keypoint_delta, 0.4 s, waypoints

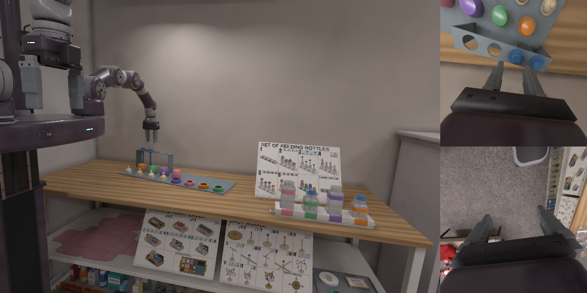R -340 14 507, 0 100 0, 17 0 98, 94. L -435 252 1537, 2 100 7, -96 0 27, 42. Base. Camera 455, 1 17 98, 100 -5 0

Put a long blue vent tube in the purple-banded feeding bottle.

L492554502 B500500500
